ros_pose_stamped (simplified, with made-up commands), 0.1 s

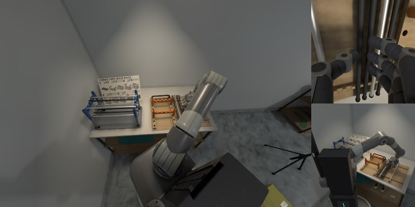R 381 -517 72, 16 28 -95, 47 82 33, 14, tips 0 -20 176, 30 18 178, 0 18 178, -30 19 178. Base. Head -35 50. Camera 3 113 920, 52 -36 -77, -57 -82 0
pose: {position: {x: 0.3814, y: -0.5167, z: 0.0720}, orientation: {x: 0.255, y: 0.953, z: 0.160, w: 0.042}}
gripper: {position: 0.0143}
thumb: {thumb_x: 0.0000, thumb_y: -0.0199, thumb_z: 0.1762}
index: {index_x: 0.0303, index_y: 0.0184, index_z: 0.1784}
middle: {middle_x: 0.0000, middle_y: 0.0177, middle_z: 0.1783}
ring: {ring_x: -0.0303, ring_y: 0.0185, ring_z: 0.1781}
base: {forward: 0.0000, left: 0.0000, turn_left: 0.000}
head: {pan: -0.608, tilt: 0.878}

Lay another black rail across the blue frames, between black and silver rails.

pose: {position: {x: 0.3824, y: -0.5159, z: 0.0554}, orientation: {x: 0.255, y: 0.953, z: 0.160, w: 0.042}}
gripper: {position: 0.0142}
thumb: {thumb_x: 0.0000, thumb_y: -0.0198, thumb_z: 0.1762}
index: {index_x: 0.0303, index_y: 0.0182, index_z: 0.1785}
middle: {middle_x: 0.0000, middle_y: 0.0176, middle_z: 0.1784}
ring: {ring_x: -0.0303, ring_y: 0.0186, ring_z: 0.1780}
base: {forward: 0.0000, left: 0.0000, turn_left: 0.001}
